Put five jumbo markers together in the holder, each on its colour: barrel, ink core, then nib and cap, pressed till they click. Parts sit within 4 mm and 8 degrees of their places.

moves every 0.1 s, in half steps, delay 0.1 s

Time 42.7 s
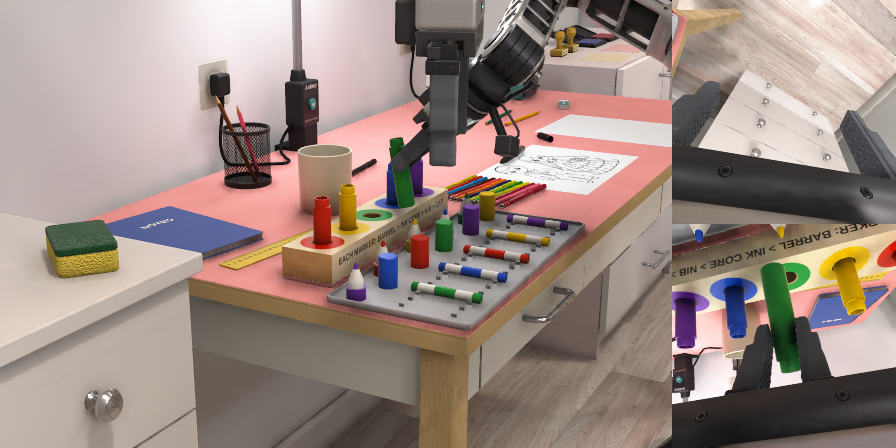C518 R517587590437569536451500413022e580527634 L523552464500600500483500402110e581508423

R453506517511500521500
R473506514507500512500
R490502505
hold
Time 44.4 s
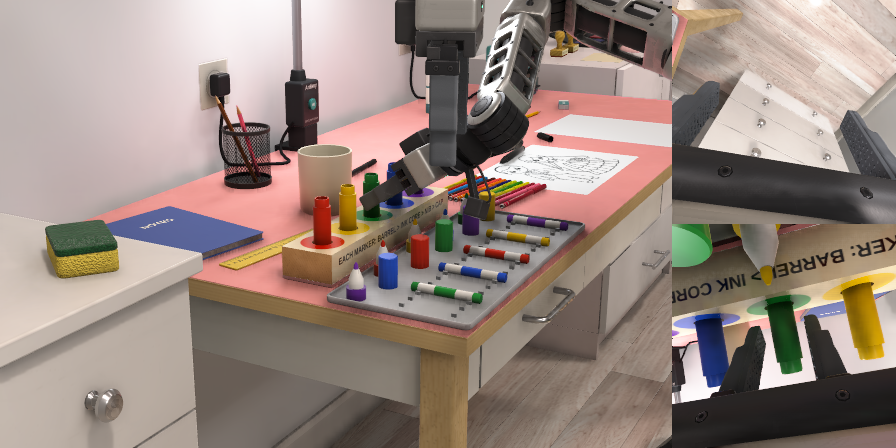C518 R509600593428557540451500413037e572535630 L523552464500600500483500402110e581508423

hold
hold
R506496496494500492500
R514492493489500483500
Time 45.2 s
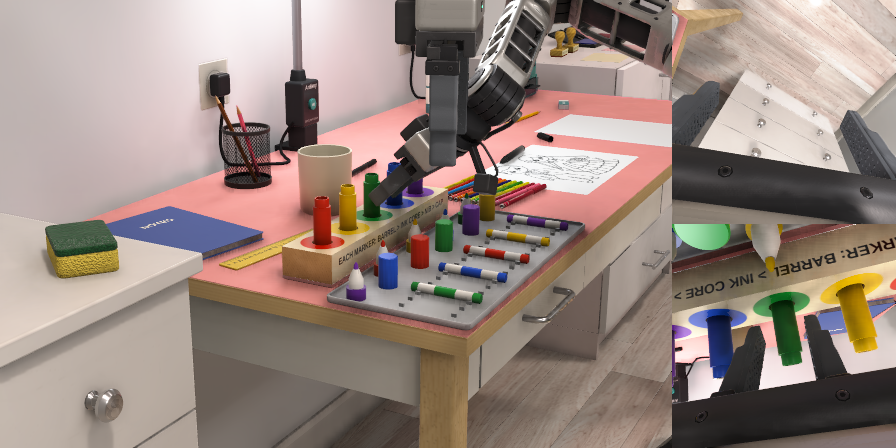C518 R513598591440572534451500413037e576532632 L523552464500600500483500402110e581508423

R535502484480500469500
R537508484482500469500
R537512486482500467500e508500508
R539512486482500467497
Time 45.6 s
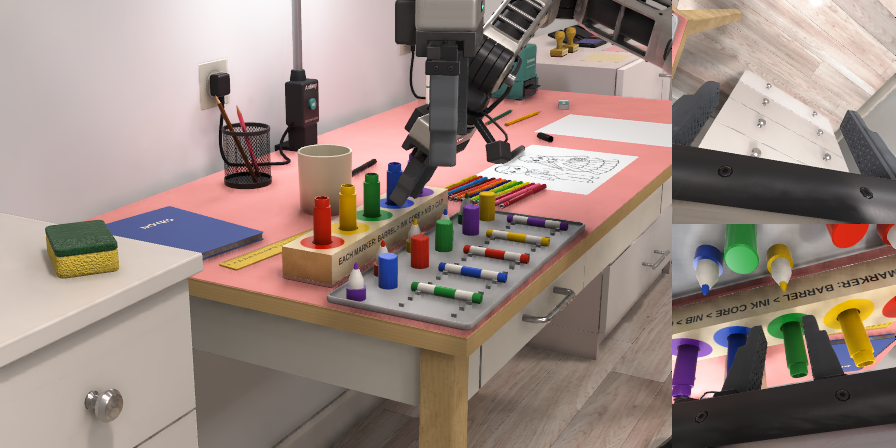C518 R520598588458588523451500413034e579532635 L523552464500600500483500402110e581508423

R539510486482500467500
R539510486482500467500
R539508484482500467500
R541508484480500467496
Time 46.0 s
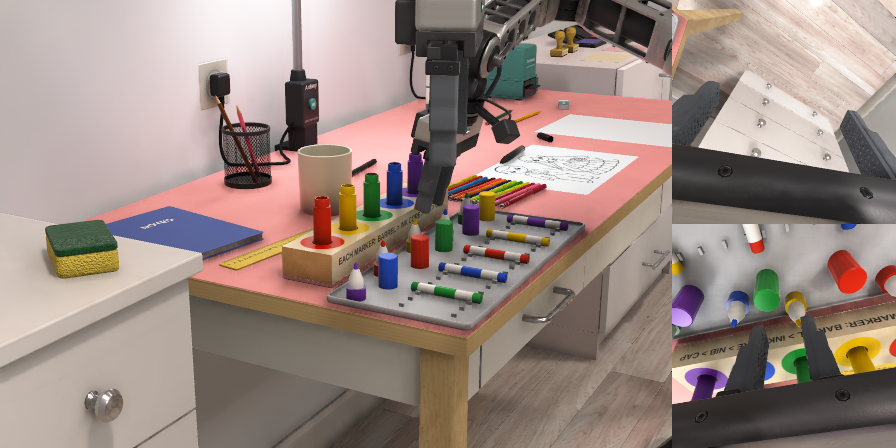C518 R529601584481598511451500413031e580533637 L523552464500600500483500402110e581508423

R541506484480500467500
R539506486482500469500
R531504488484500473500
R526504491489500479500
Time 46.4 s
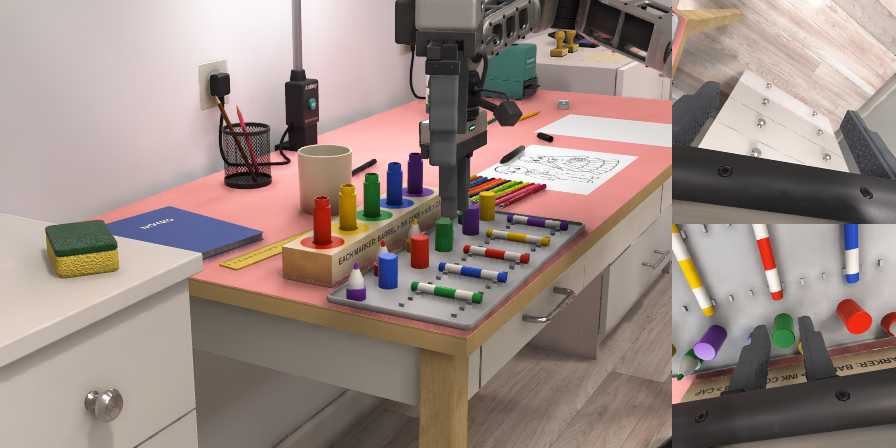C518 R537602581505600497451500413027e580537638 L523552464500600500483500402110e581508423

R514502493493500488500
hold
R500500500
hold
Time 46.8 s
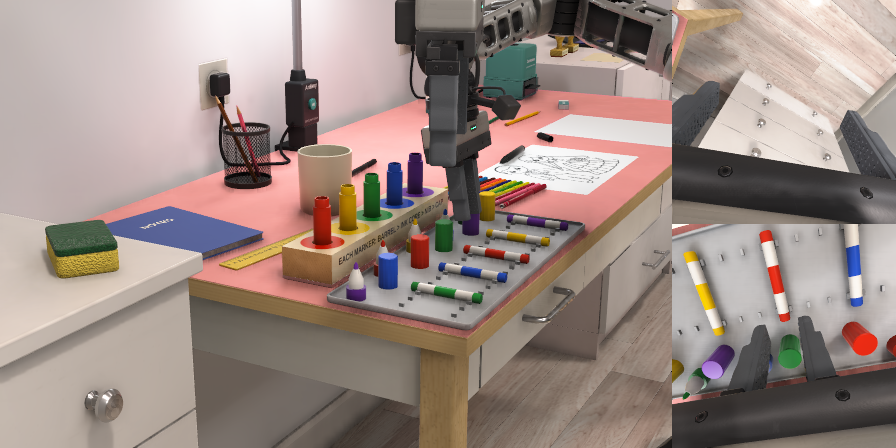C518 R541602580515599491451500413027e579538638 L523552464500600500483500402110e581508423

R500506500500500498500
R502534500493500488500e492516498
R504560500487500479500e484534495
R504558500489500479500
R504538498491500484500
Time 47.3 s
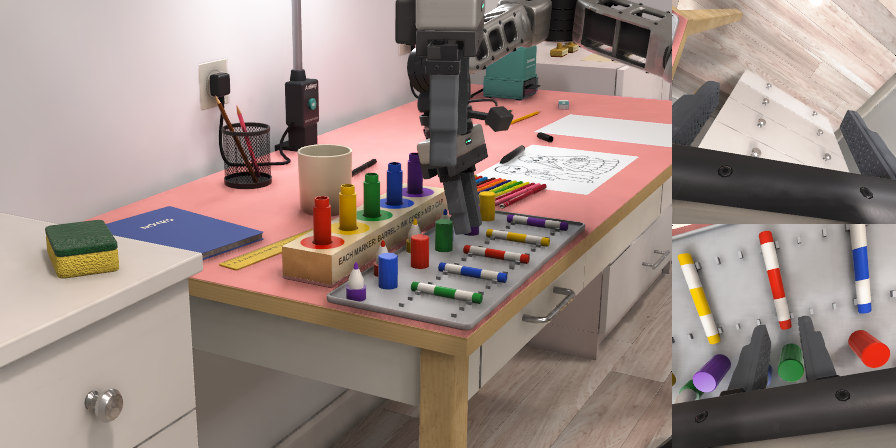C518 R541607580520597488451500413027e578542638 L523552464500600500483500402110e581508423

R502518498496500492500
hold
R500500500
R500500500500500500481
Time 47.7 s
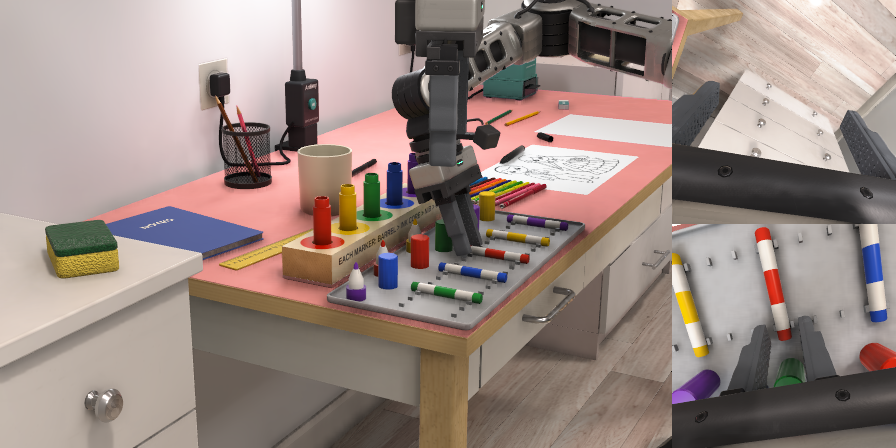C518 R542614579530594483451500413027e576546637 L523552464500600500483500402110e581508423

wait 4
R500500500500500500497
R500500500500500500497
R500500500500500500497
R500500500500500500497
R500498500500500502497
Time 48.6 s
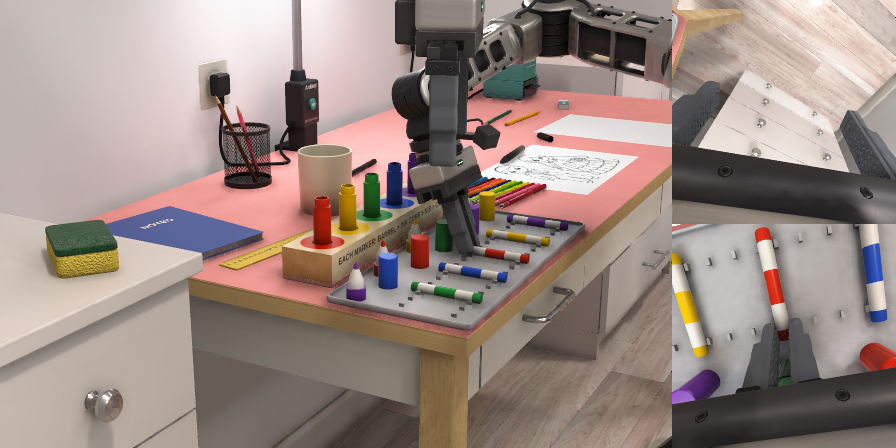C518 R542614579530594483451500413010e576546637 L523552464500600500483500402110e581508423

R498484502504500508497
R496468502509500516497
R492454502515500525497
R488446503518500531497
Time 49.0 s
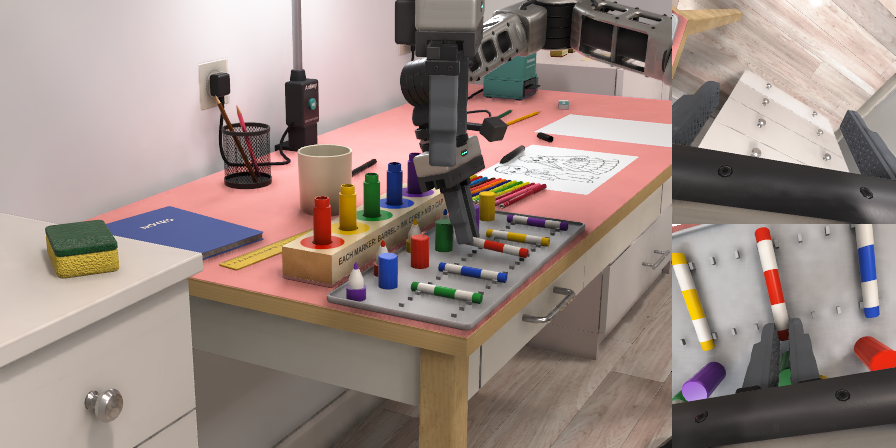C518 R541610580522597488451500413010e577543638 L523552464500600500483500402110e581508423

R480444499518500533497
R472448496518500531497
R463456490520500531497e495452476
R457460486520500533497e488456471
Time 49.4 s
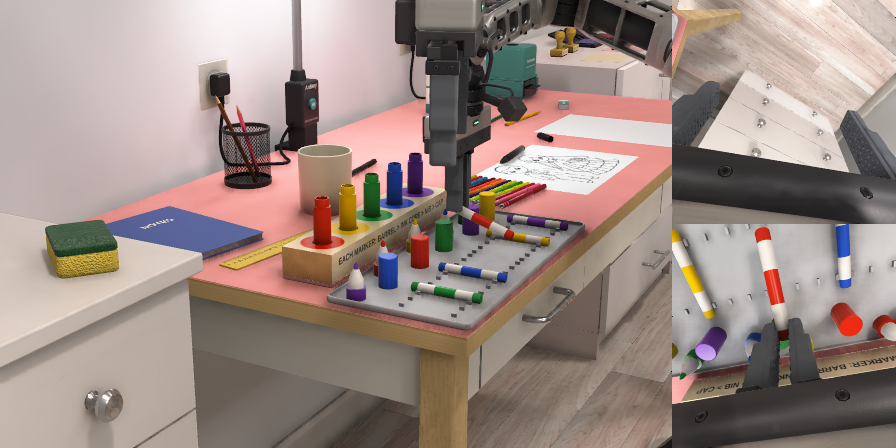C518 R536598579499600501451500413010e579535637 L523552464500600500483500402110e581508423

R453462483520500533497e484464467
R449464481518500533500e482468463
R447464481518500533500
R449464481518500533500
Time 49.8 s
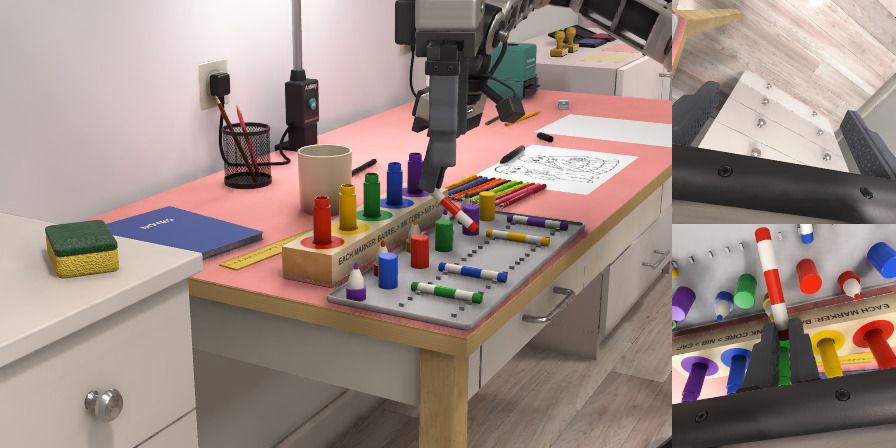C518 R526591576475596515451500413010e576526630 L523552464500600500483500402110e581508423

R449464481518500533500
R449462483518500533500
R449462483520500533497
R451462481520500533500
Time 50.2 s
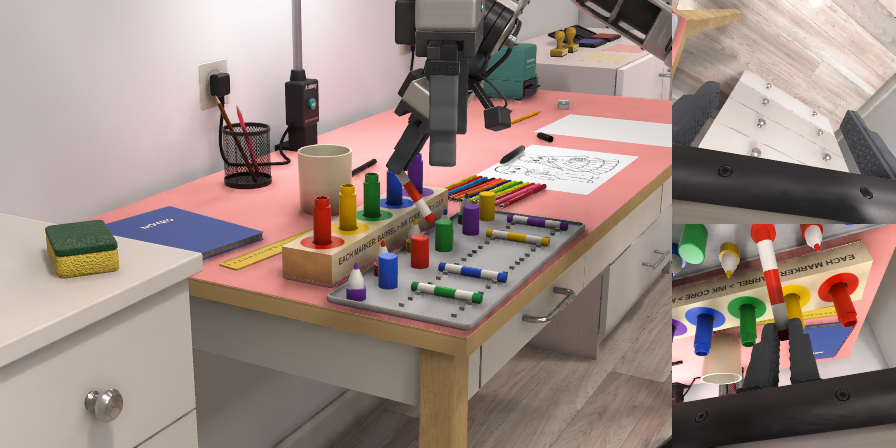C518 R515583572453584527451500413010e573521621 L523552464500600500483500402110e581508423

R451460479518500533500
R451460481518500533500
R451460481520500533500
R451460481520500533500
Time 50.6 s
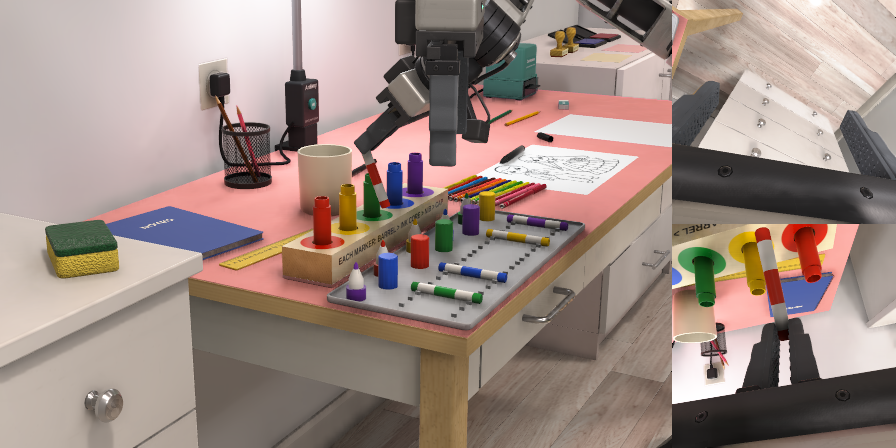C518 R504574567434565538450500413010e569517611 L523552464500600500483500402110e581508423

R453464483518500533500
R455472484518500533500
R466486492516498529500
R476500499513498521500
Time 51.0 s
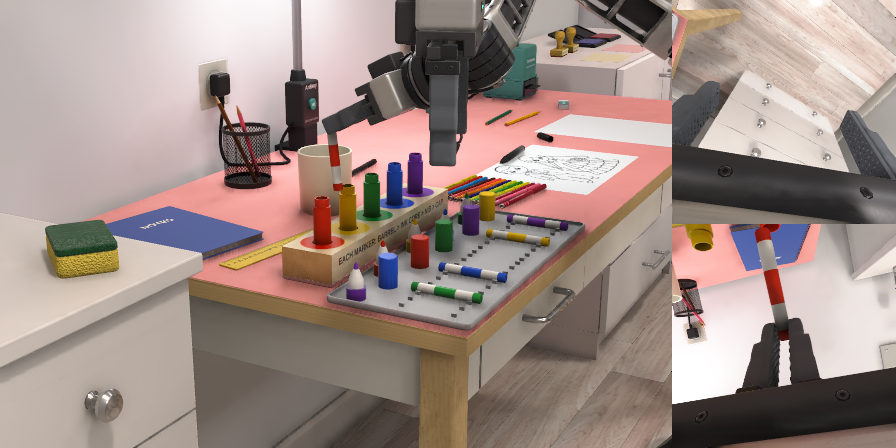C518 R496568564423545544450500413010e566515600 L523552464500600500483500402110e581508423

R488504503507500512500
hold
hold
R500502500
hold
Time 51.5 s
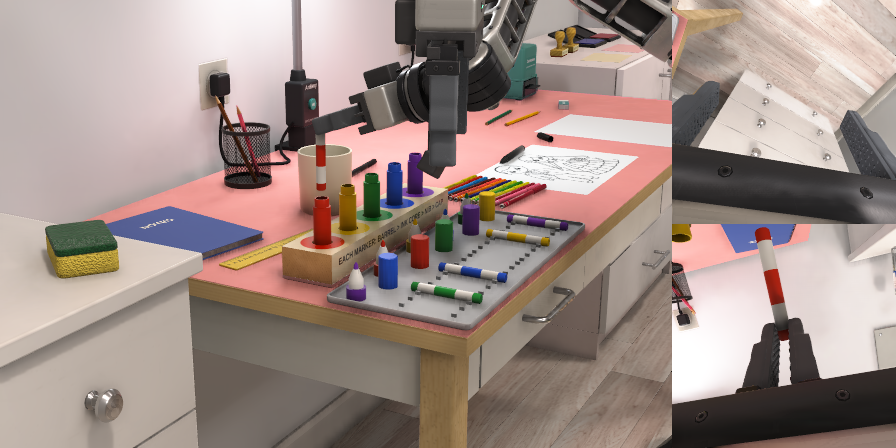C518 R492568564418534546451500413010e565517597 L523552464500600500483500402110e581508423

R500508500
R502516502
R502520502
R500516500
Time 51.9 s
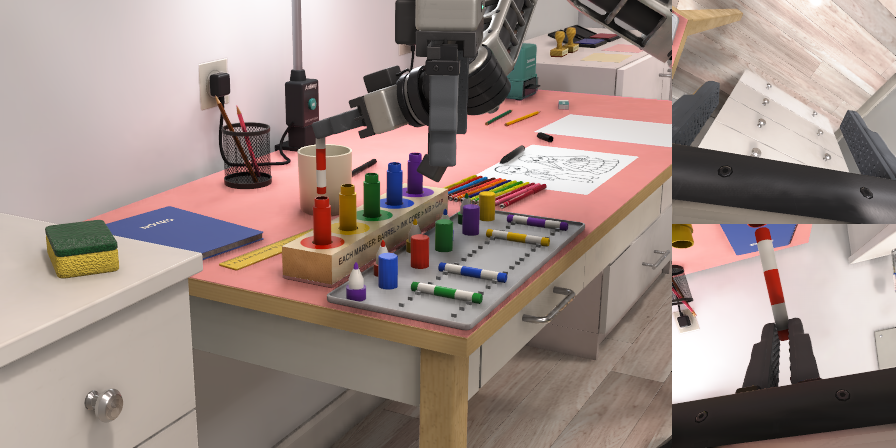C518 R492569564418534546451500413010e564517597 L523552464500600500483500402110e581508423

R500510500
hold
hold
hold
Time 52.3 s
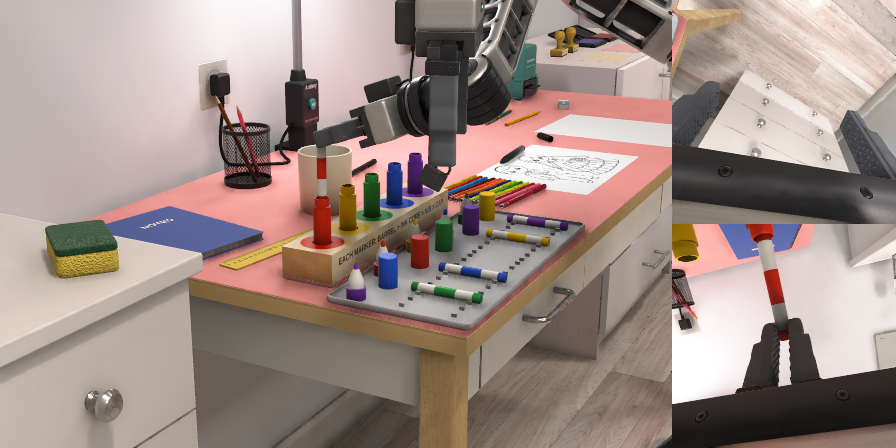C518 R492572564418534546451500413010e564518596 L523552464500600500483500402110e581508423

R500530500
R500560500
R500574500
R500568500
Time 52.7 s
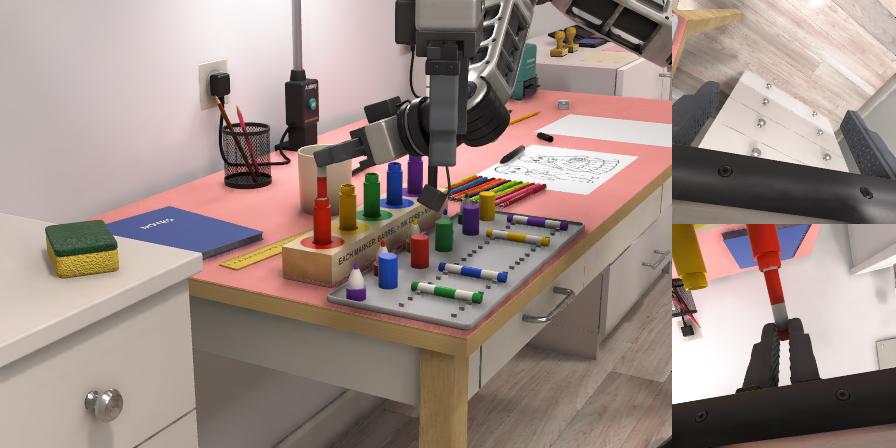C518 R492580564418534546451500413011e562522595 L523552464500600500483500402110e581508423

R500546500
R500522498500500500516
hold
hold
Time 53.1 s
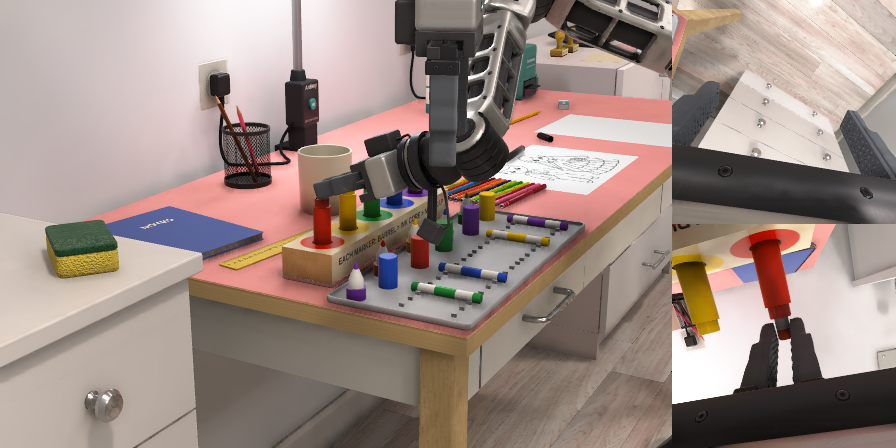C518 R492588564418534546451500413013e559527593 L523552464500600500483500402110e581508423

hold
hold
hold
R506504498496500492500
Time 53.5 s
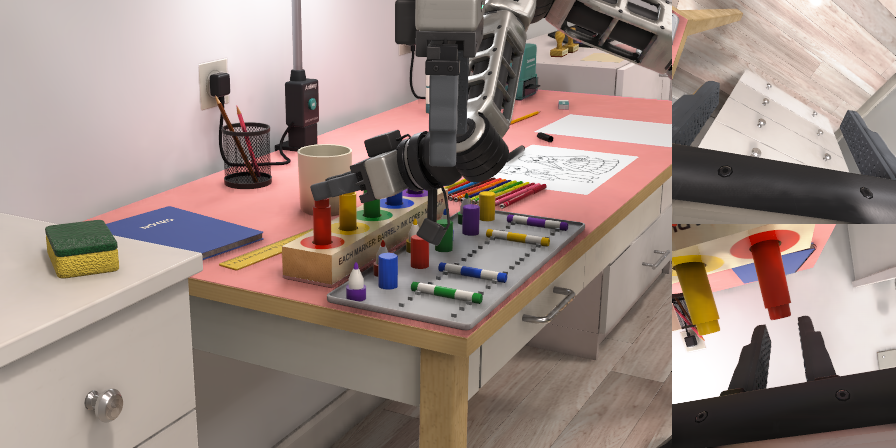C518 R492588564418534546450500413027e559527593 L523552464500600500483500402110e581508423

R512508493491500482500
R517512489487500475500
R521516485484500471500
R523518485482500469500
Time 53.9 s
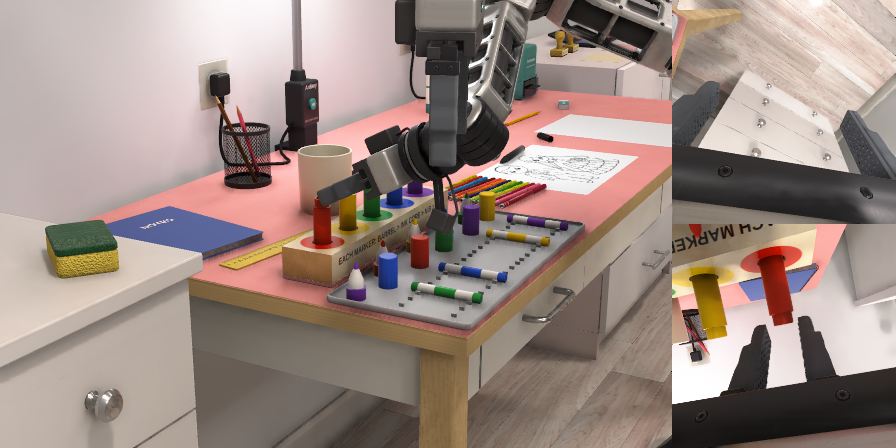C518 R495590563423546544450500413027e559527596 L523552464500600500483500402110e581508423

R525518483482500467500
R525516483480500467500
R525516483480500469500
R525516485480500469500
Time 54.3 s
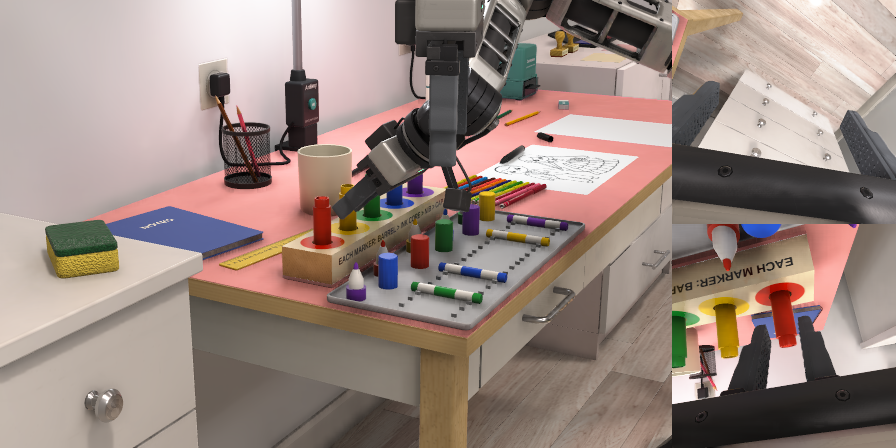C518 R500593559436568537450500413027e560527600 L523552464500600500483500402110e581508423

R525516483482498467500
R525514483482498467500
R527514482482500469500
R527514482482502469500
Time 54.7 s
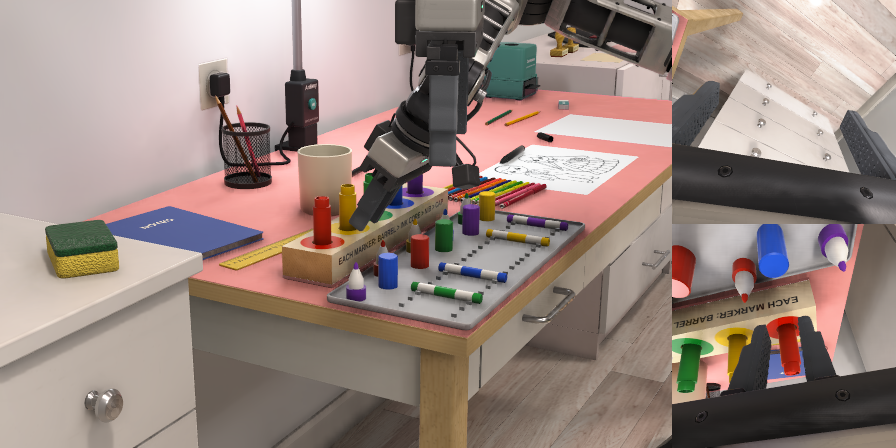C518 R506597555457587524451500413027e560530604 L523552464500600500483500402110e581508423

R527514482482500467500
R527512482482500467500
R527512482480500469500
R527510482480500469500e496518504
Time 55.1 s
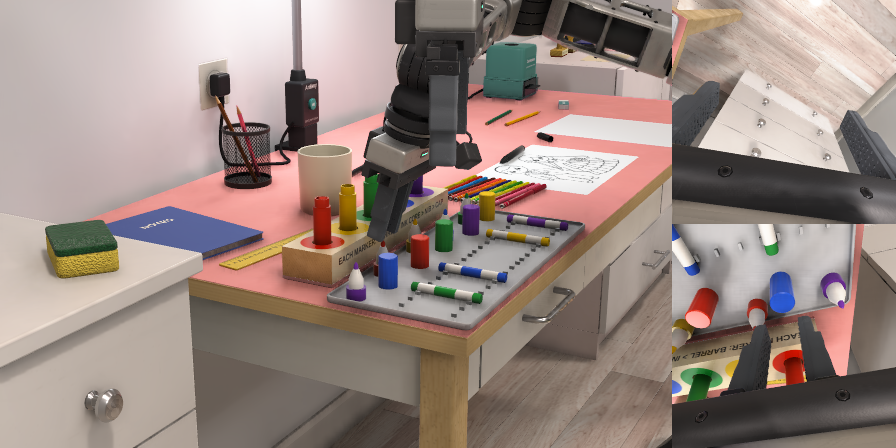C518 R512599551479597512451500413027e559534606 L523552464500600500483500402110e581508423

R527510482482500467500
R527510480482500467500
R527510482482500469500
R523508487485500475500
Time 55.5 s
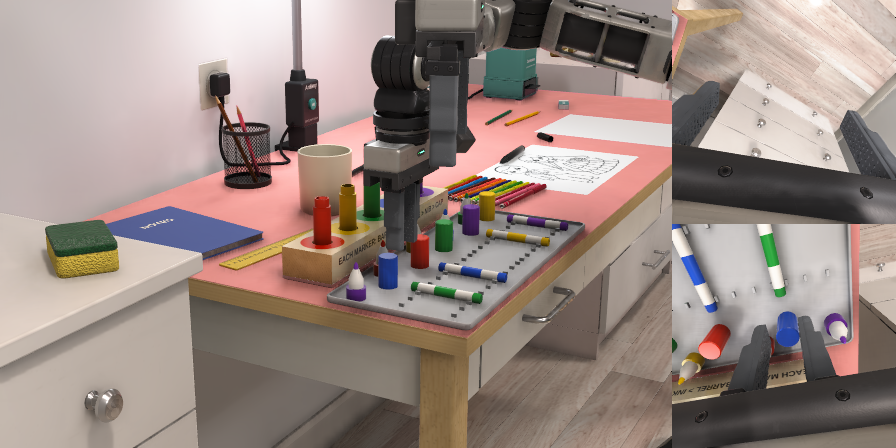C518 R518602547503600499451500413027e558539607 L523552464500600500483500402110e581508423

R517504489489500481500
R510502493493500488500
hold
hold
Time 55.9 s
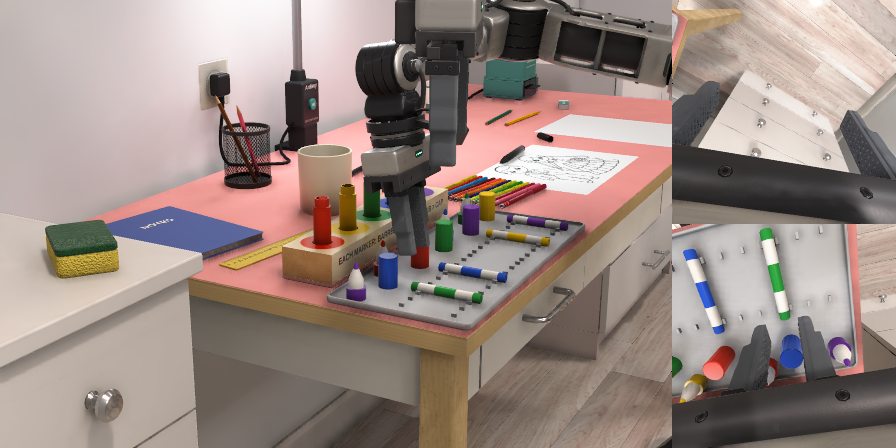C518 R521602545515599491451500413027e557543607 L523552464500600500483500402110e581508423

hold
R504534500493500488500
R508562498489500477500
R506562498489500477500
R504538496491500484500
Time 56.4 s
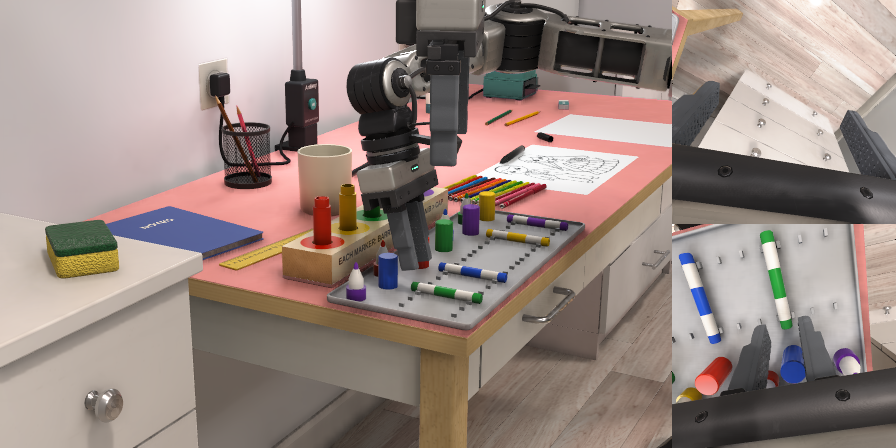C518 R522609545523596487451500413027e556549606 L523552464500600500483500402110e581508423

R502518498
hold
R500500500
R500500500500500500481
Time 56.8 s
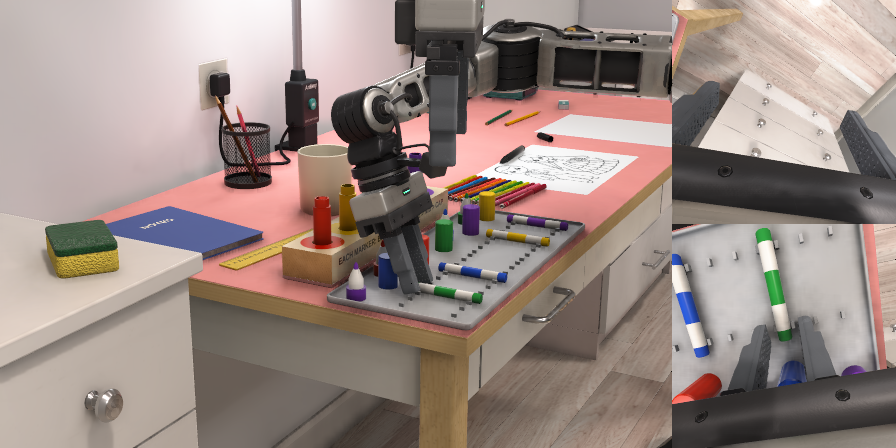C518 R522614545530594484451500413027e556553605 L523552464500600500483500402110e581508423

hold
R500502500
hold
hold
R500502500500500500497
R500502500500500500497
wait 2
R500502500500500500497
R500502500500500500497
R500502500500500500497
R500502500500500500497
R500502500500500500497
R500494500502500504497
R498478502507500512497
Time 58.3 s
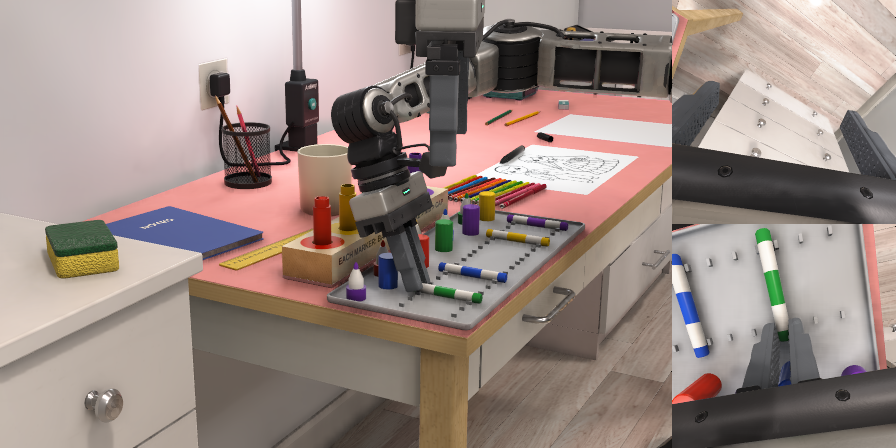C518 R522614545530594483451500413011e556553605 L523552464500600500483500402110e581508423

R494460504511500521497
R492448508516500529497
R491444515518500531500
R491446521520500533500
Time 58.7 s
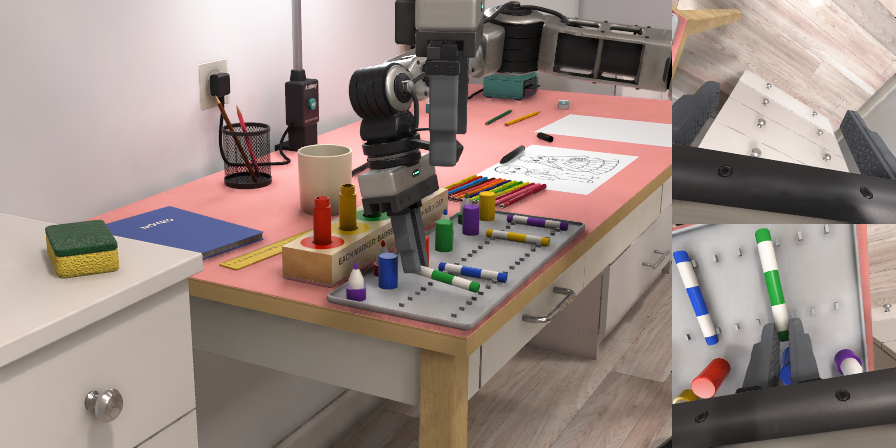C518 R521607546516598491451500413011e557546607 L523552464500600500483500402110e581508423

R490452529520500533500e521438515
R488456539518500533500e523444519
R489460547518500531500
R489464549520500531500
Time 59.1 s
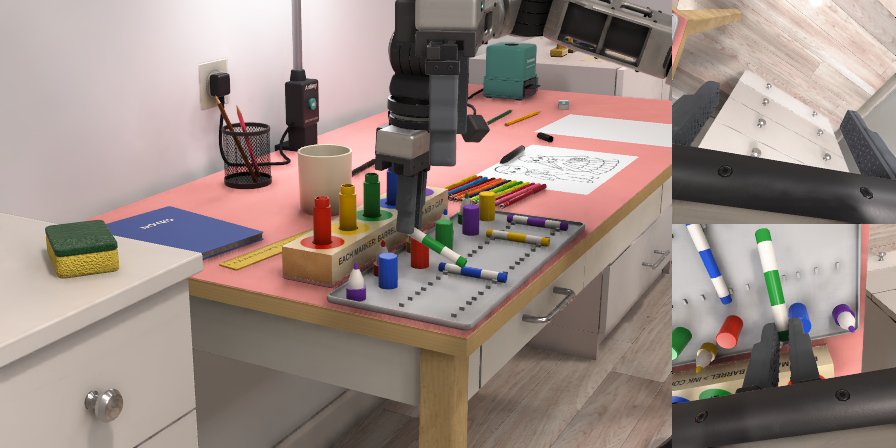C518 R519598551495600503451500413011e561534611 L523552464500600500483500402110e581508423

R489464551520500533500
R489464551520500533500
R489464553518500533500
R489462551518500531500
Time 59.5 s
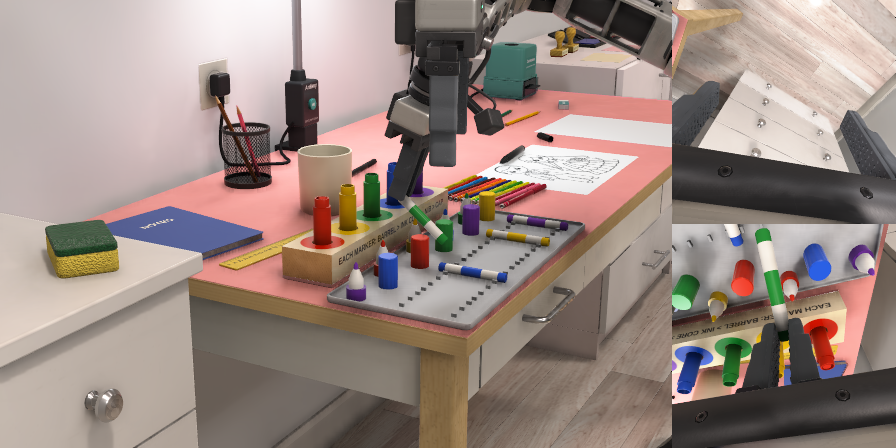C518 R517589562468593518451500413011e567526616 L523552464500600500483500402110e581508423

R489462551520502531500
R489460551520502533500
R491460551520500533500
R491460551520500533500
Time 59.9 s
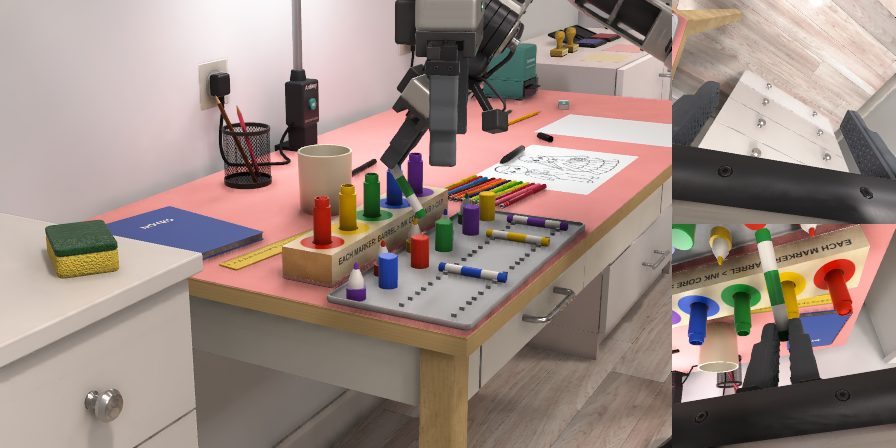C518 R514580573447580530451500413011e573521621 L523552464500600500483500402110e581508423

R491462551520500533500
R491460551518500533500
R491462549518500533500
R491466547520500533500
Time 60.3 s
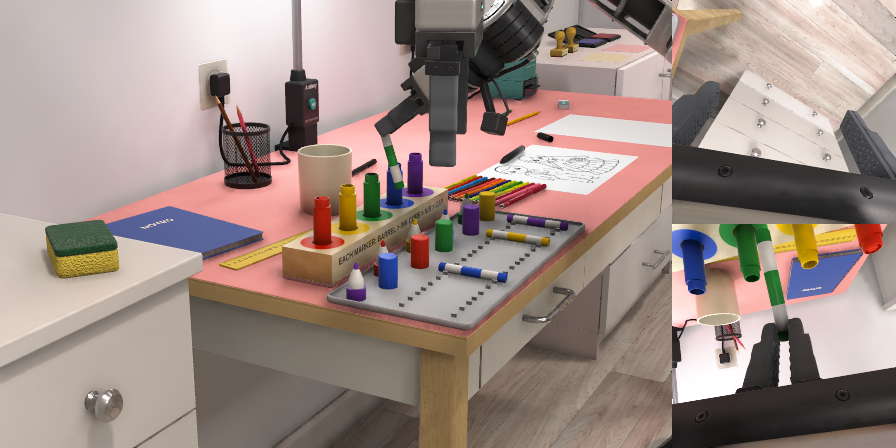C518 R512572584430559539451500413011e578518626 L523552464500600500483500402110e581508423

R488478539518500529500
R487494527513500523500
R489504515509500516500
R494504504504500508500
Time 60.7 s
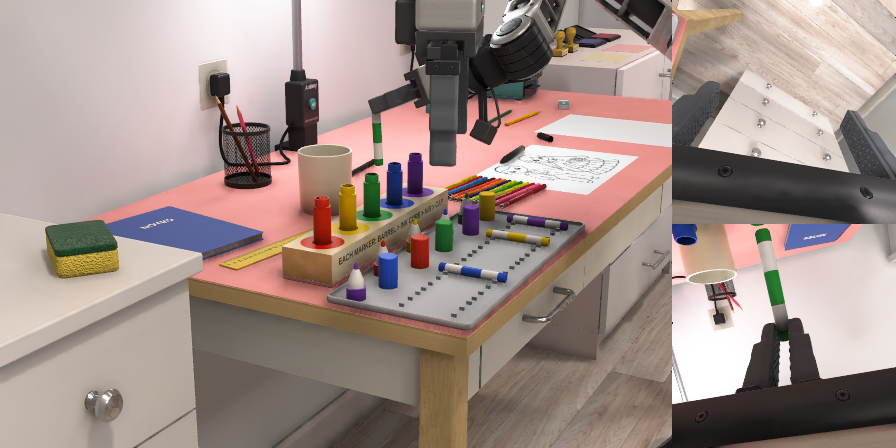C518 R510567592419538545451500413011e581518628 L523552464500600500483500402110e581508423

hold
hold
hold
R500510500e496498494
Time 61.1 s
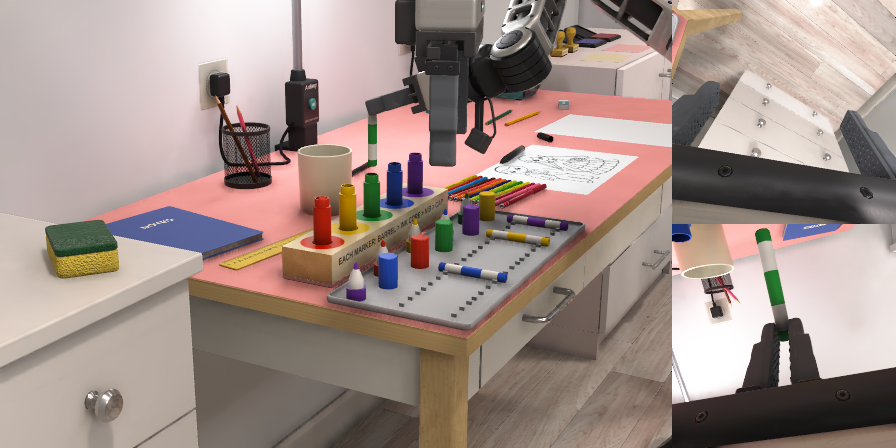C518 R509568593418534546451500413011e580519628 L523552464500600500483500402110e581508423

R498518502
R498520502
R500522500
R500540500
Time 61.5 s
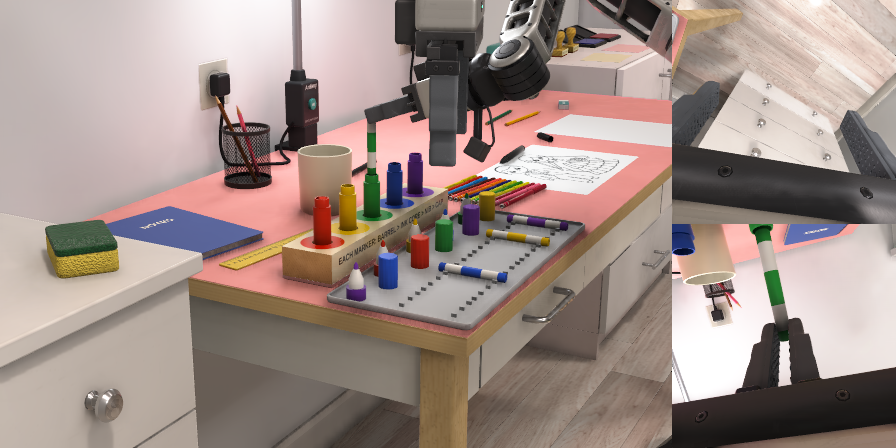C518 R509571593418534546451500413011e579519627 L523552464500600500483500402110e581508423

R500560500
R500572500
R500570500
R500546500
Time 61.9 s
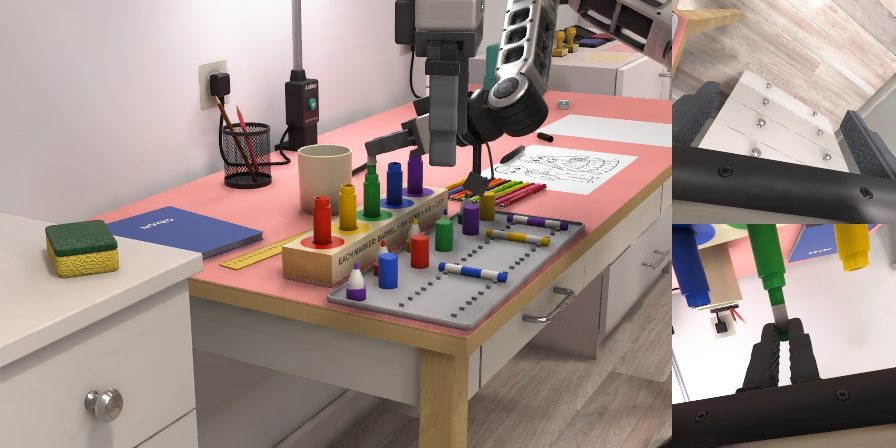C518 R509584593418534546451500413011e574525626 L523552464500600500483500402110e581508423

R500520500500500500516
hold
hold
hold
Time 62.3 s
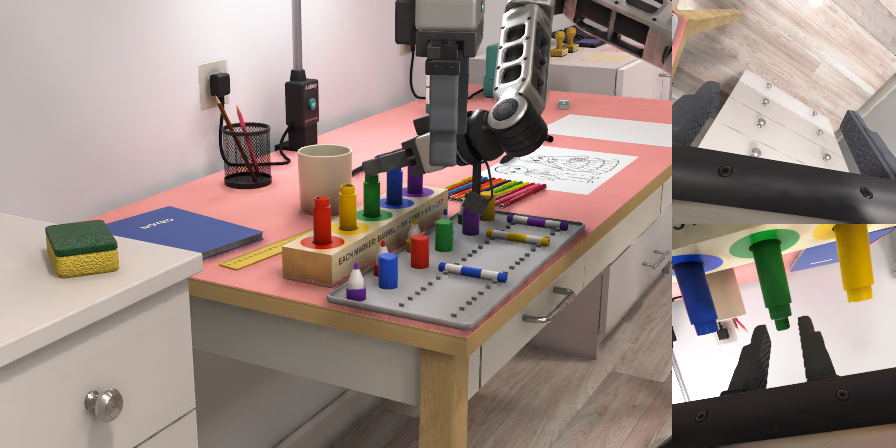C518 R509588593418534546451500413027e571529625 L523552464500600500483500402110e581508423

hold
hold
hold
hold
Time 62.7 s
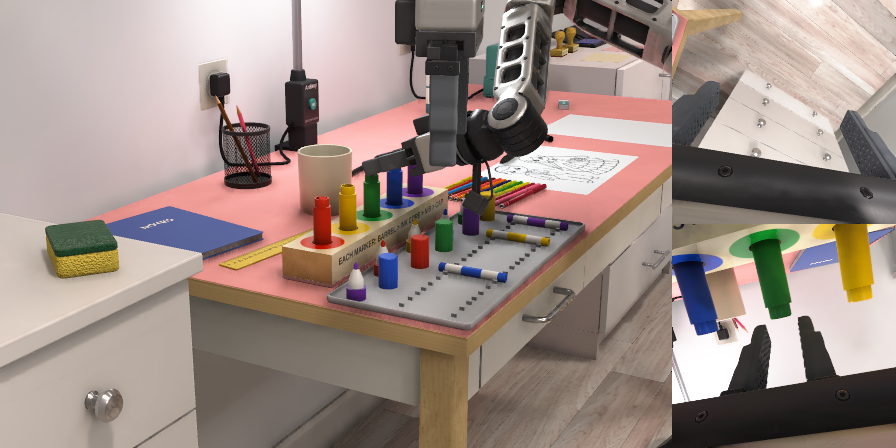C518 R509588593418534546451500413027e571529625 L523552464500600500483500402110e581508423

hold
hold
hold
hold
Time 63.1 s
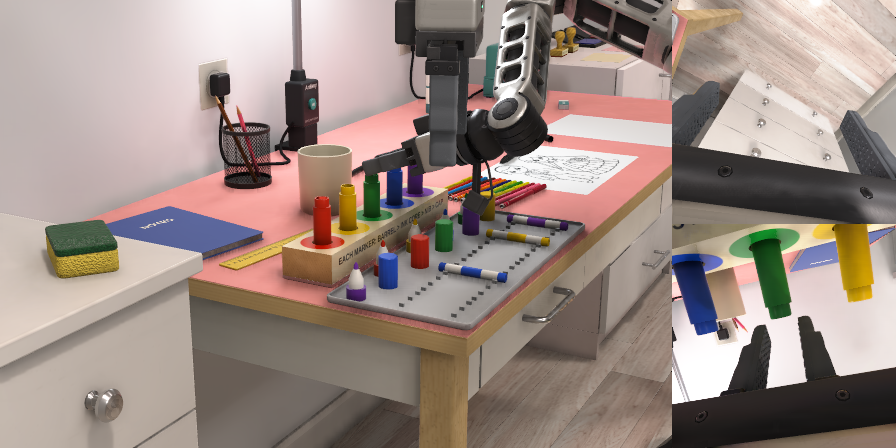C518 R509588593418534546451500413027e571528625 L523552464500600500483500402110e581508423

hold
hold
R502500500
R508498496496500492500
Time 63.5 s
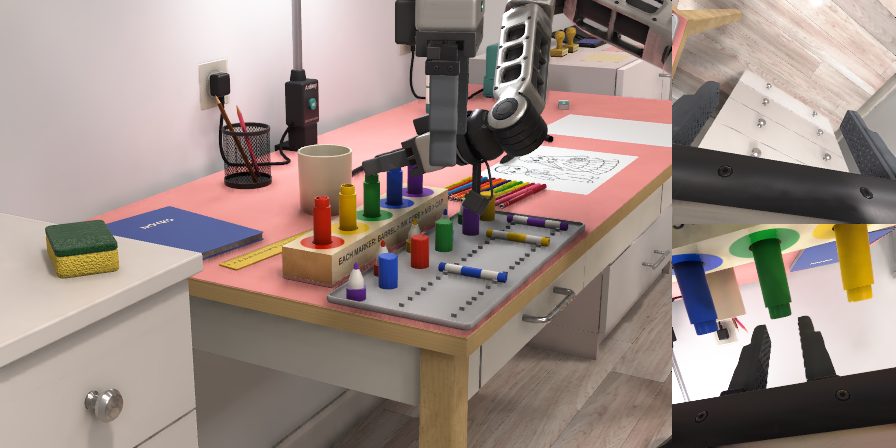C518 R509588593418534546451500413027e571528625 L523552464500600500483500402110e581508423

R514496491491500484500
R519496489487500477500
R523500485484500471500
R525502479482500467500
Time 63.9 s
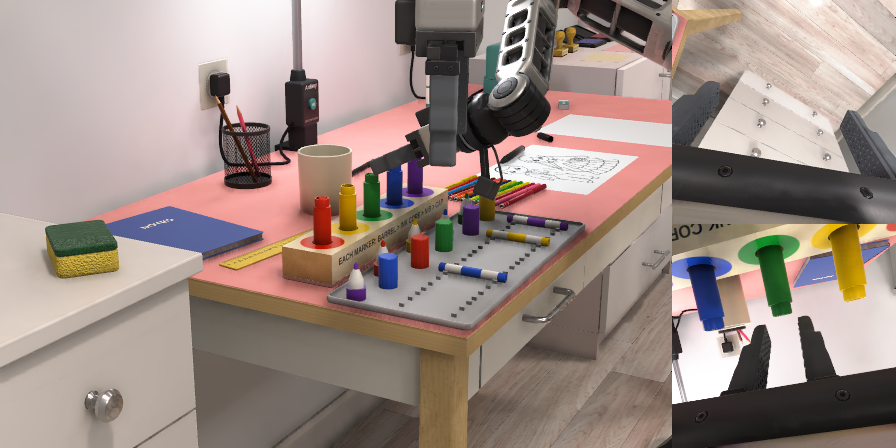C518 R511587592422545544451500413027e574526627 L523552464500600500483500402110e581508423

R523506477482500467500
R521512475482500467500
R519518473480500469500
R516522469480500469500
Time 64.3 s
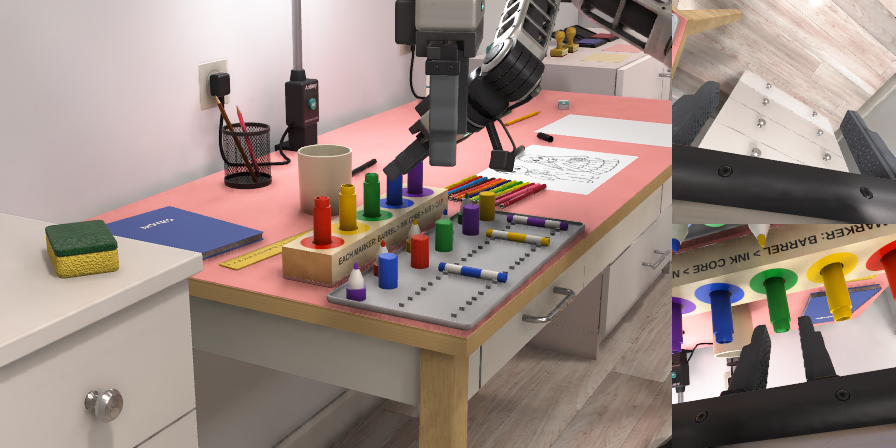C518 R517589586438570535451501413027e576524629 L523552464500600500483500402110e581508423

R516522469482500467500
R518520469482500467500
R518520469482500467500
R518520469482500469500
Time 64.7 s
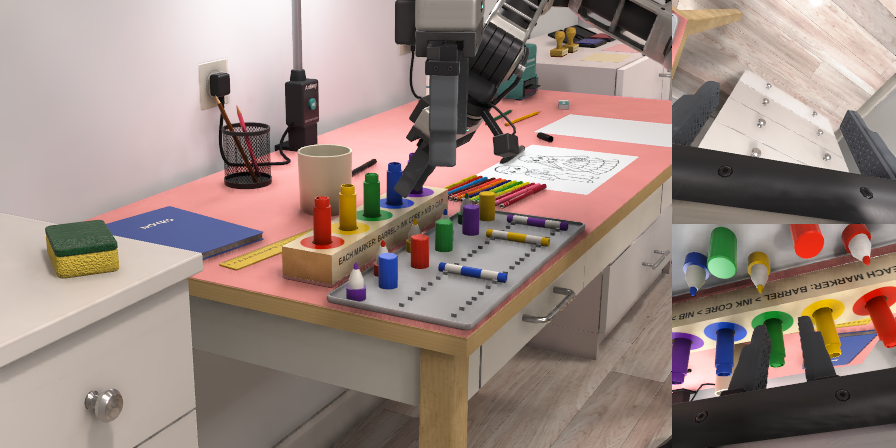C518 R521594580457587525451500413027e575526629 L523552464500600500483500402110e581508423

R518520469482500469500e490510493
R518518469480500467500
R518516467480500467500
R518516469482500469500
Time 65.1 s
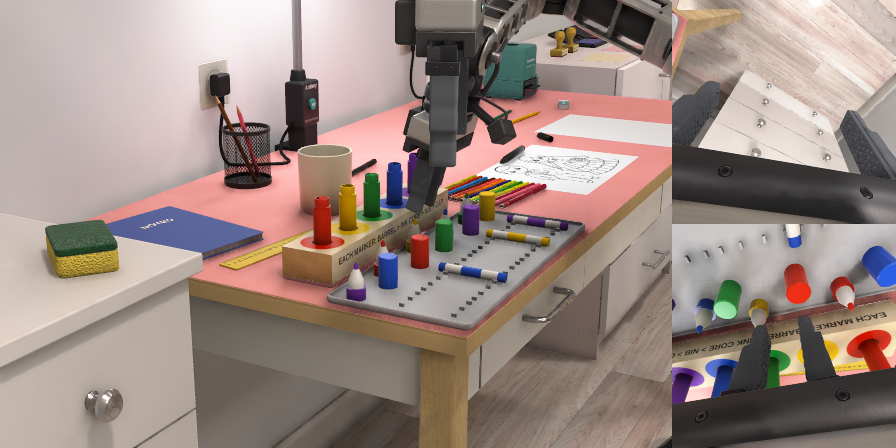C518 R525597573479597512451500413027e573529627 L523552464500600500483500402110e581508423

R520516469482500469500
R520516469482500469500
R518516469482500469500
R515512475484500473500
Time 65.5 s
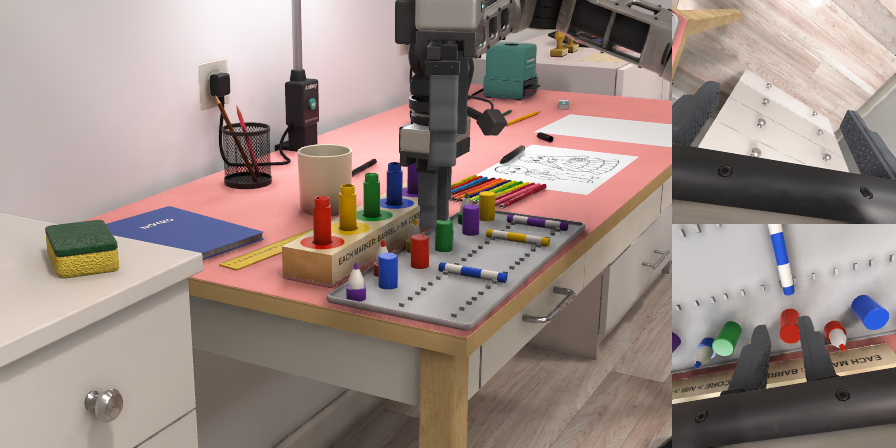C518 R528600567499600501451500413027e569534625 L523552464500600500483500402110e581508423

R513510481489500479500
R507504490493500488500
R502502496
R500500500
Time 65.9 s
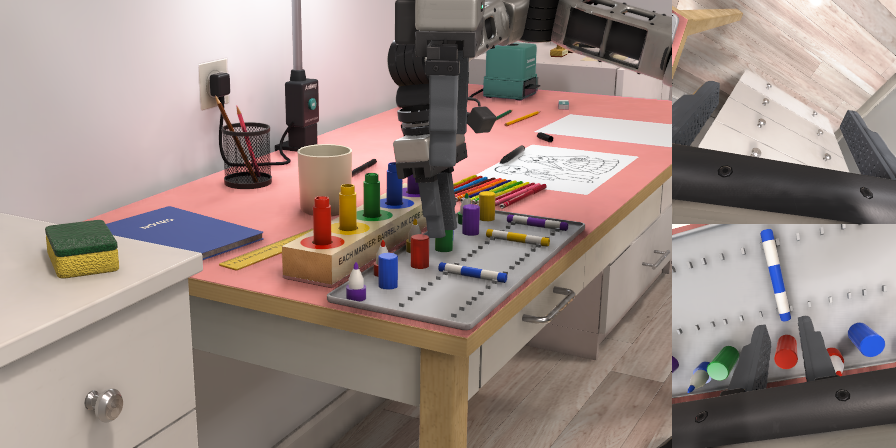C518 R531603563515599492451500413027e566539624 L523552464500600500483500402110e581508423

hold
R500506500500502498500
R502532500493502488500
R504560500487500479500
R504558500487500479500
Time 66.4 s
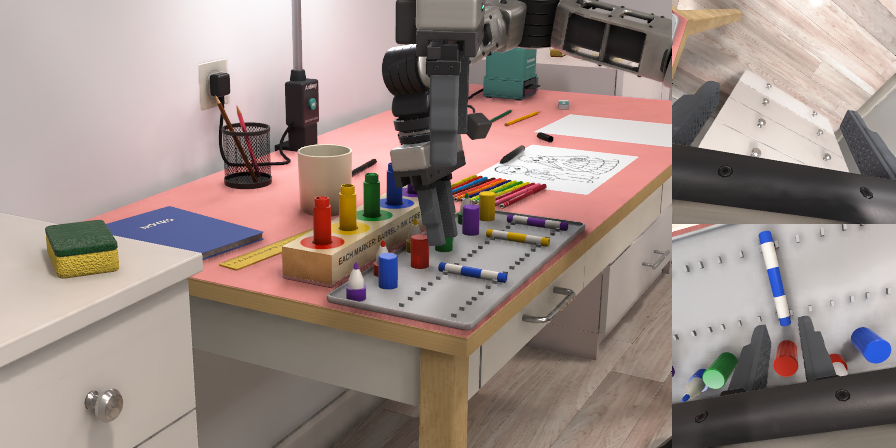C518 R531607562521597489451500413027e566541624 L523552464500600500483500402110e581508423

R504538498491500484500
R504518498
hold
R500500500500500500500
